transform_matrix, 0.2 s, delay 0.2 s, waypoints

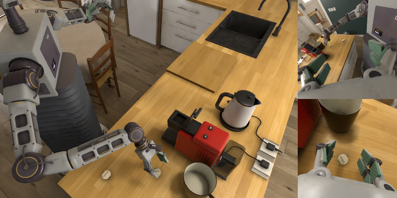R 579 -580 114, 41 -42 -81, -71 -70 0, 75. L 383 99 512, -23 -82 -53, -96 27 -1, 112. Camera 480 -914 1041, 10 63 -77, 99 -16 0
right matrix: 0.565 -0.714 0.413 0.579 -0.576 -0.700 -0.422 -0.580 0.591 0.001 -0.807 0.114; gripper: 0.075
left matrix: -0.149 -0.963 -0.225 0.383 -0.504 0.270 -0.820 0.099 0.851 -0.009 -0.526 0.512; gripper: 0.112

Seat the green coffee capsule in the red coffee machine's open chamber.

right matrix: 0.565 -0.714 0.413 0.579 -0.576 -0.700 -0.423 -0.578 0.591 0.001 -0.807 0.048
left matrix: -0.150 -0.963 -0.225 0.383 -0.503 0.270 -0.821 0.099 0.851 -0.010 -0.525 0.512
